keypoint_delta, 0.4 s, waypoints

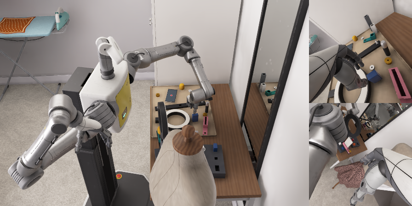R -280 944 845, -8 97 -21, 88 17 45, 104, tips 9 -10 133, 25 112 135, 7 113 135, -11 113 131. L 204 1404 1547, 0 100 0, 17 0 -99, 36, tips 14 -25 134, 25 -77 135, 7 -77 135, -11 -44 71. Base. Camera 1515, -2 65 76, 100 4 0

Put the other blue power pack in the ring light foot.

R500500500t500500500i500500500m500500500r500500500 L513554501501500497498500505t500501500m500500500r500500500 B500500500
